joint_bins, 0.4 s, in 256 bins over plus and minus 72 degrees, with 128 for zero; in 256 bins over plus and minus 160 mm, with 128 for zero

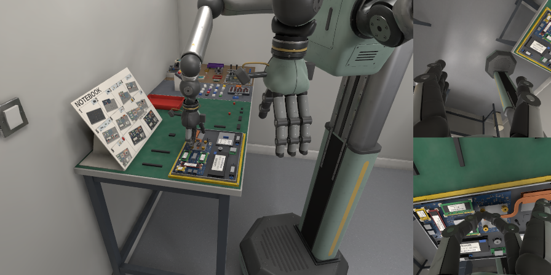R joints 90 14 -128 86 -52 3 -82, 524 -94 52, 0 1 -100, -43 -90 0, 0, tips 0 -8 145, 23 96 135, 0 7 146, -23 91 138. L joints 150 65 -138 128 -84 22 -126, 396 362 359, 0 0 -100, 1 -100 0, 126, tips 0 76 145, 23 -74 147, 0 -74 147, -23 -74 147. Torso joints 888. Base. Camera 615 798 620, -14 -84 -52, -99 17 0

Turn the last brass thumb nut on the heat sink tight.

124 128 131 125 125 126 72 0 128 127 127 128 128 128 128 128 128 128 128 128 128 128 128 128 128 128 128 255 128 128 128 128 128 128 128 128 128 128 128 128 127 128 128 128
